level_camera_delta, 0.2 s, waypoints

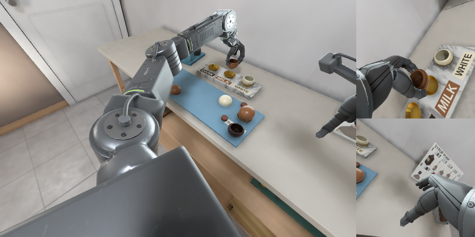R 331 238 181, 0 100 0, 88 0 47, 81, tips 13 -10 103, 18 89 104, 3 90 105, -11 90 102, -24 88 86. L 263 349 641, 0 100 0, -93 0 -36, 50, tips 13 -8 105, 20 -70 105, 5 -70 105, -8 -35 51, -18 -34 47. Base. Camera 444, 0 77 64, 100 0 0

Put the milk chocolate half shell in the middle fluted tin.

R499500500 L501501501501500500486t500496500i500502500m500502500r500500500l500500500 B500500500
